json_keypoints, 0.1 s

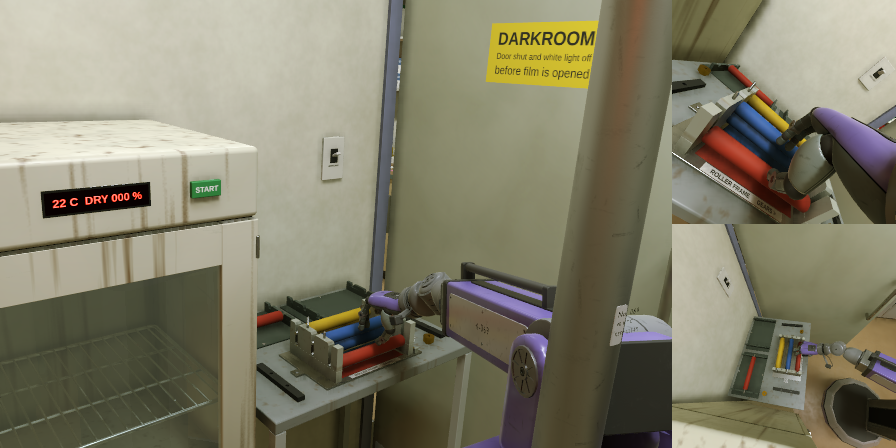R 678 -112 81, 35 2 -94, 92 19 35, 36, tips 15 21 122, 24 73 123, 6 73 123, -8 31 76, -18 32 69. Base. Camera -314 550 652, 84 -47 -26, -48 -88 5
{"arm": {"points": [636.3, -114.2, 193.5, 652.3, -116.9, 71.3, 704.1, -106.1, 90.9], "thumb": [14.8, 21.4, 121.7], "index": [24.0, 72.5, 123.1], "middle": [6.2, 73.2, 122.9], "ring": [-8.3, 30.6, 76.0], "little": [-18.4, 31.7, 68.9]}, "base": [0.0, 0.0, 0.000]}

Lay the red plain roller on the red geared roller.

{"arm": {"points": [666.9, -85.6, 217.8, 686.8, -90.0, 96.2, 738.0, -79.2, 117.3], "thumb": [14.8, 21.1, 121.8], "middle": [6.1, 73.9, 122.5], "ring": [-8.7, 30.9, 77.0], "little": [-17.9, 32.7, 70.7]}}
